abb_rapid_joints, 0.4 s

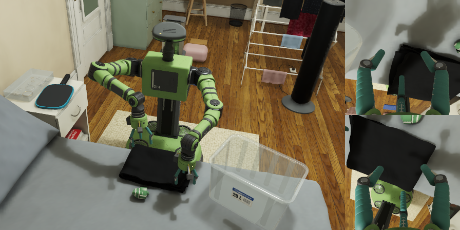R joints 111 23 -108 94 -79 66 18, 523 -27 174, 20 17 -97, 77 -64 4, 89. L joints 87 22 -90 46 88 -86 -113, 631 216 83, 2 0 -100, 69 -73 2, 86. Torso joints 375. Camera 1692 280 1222, -80 -11 -58, -18 98 6
T_ROB_R: MoveAbsJ [110.6,23.3,-107.8,94.3,-78.5,66.3,17.9], vmax, fine, tool0;
T_ROB_R: g_MoveTo 88.7;
T_ROB_L: MoveAbsJ [86.8,22.4,-90.1,46.1,88.2,-85.7,-112.8], vmax, fine, tool0;
T_ROB_L: g_MoveTo 86.3;
Set_torso [374.9];

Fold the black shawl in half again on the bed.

T_ROB_R: MoveAbsJ [110.7,23.3,-107.9,94.4,-78.6,66.3,18.0], vmax, fine, tool0;
T_ROB_L: MoveAbsJ [86.6,22.9,-89.2,47.7,87.8,-86.4,-130.3], vmax, fine, tool0;
T_ROB_L: g_MoveTo 80.3;
